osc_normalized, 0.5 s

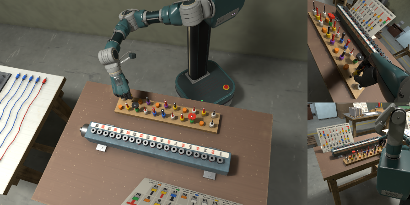R 164 -600 872, 2 9 -100, 96 -27 -1, 5, tips 13 33 124, 15 61 125, 6 44 68, -9 40 60, -21 39 54. Base. Camera 808 -673 1874, -47 13 -87, 49 86 -13

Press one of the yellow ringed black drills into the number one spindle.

[0.543, 0.182, 0.333, 0.000, 0.000, 0.000, 1.00, 0.006, 0.002, 0.000, 0.000, 0.000, 0.000, 0.001, 0.001, -0.027, -0.005, 0.010, -0.013, -0.002, 0.008, -0.014, 0.000, 0.000, 0.000]
